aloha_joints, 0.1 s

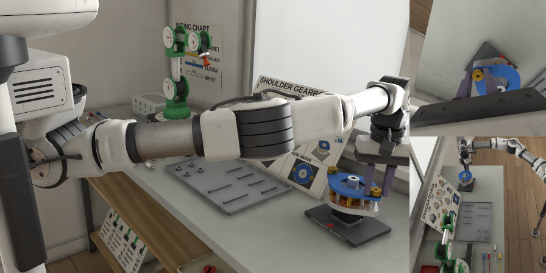R joints 62 101 -98 56 -76 90 141, 791 -370 128, 0 1 -100, -54 84 1, 26. Torso joints 581. Base. Camera -10 -605 538, 67 65 -36, 69 -72 0
[1.079, 1.764, -1.714, 0.978, -1.325, 1.565, 2.461, 0.24, 0.581, 0.000, 0.000, 0.000]

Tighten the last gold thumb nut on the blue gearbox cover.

[1.082, 1.768, -1.713, 0.985, -1.327, 1.560, 2.474, 0.34, 0.581, 0.000, 0.000, 0.000]
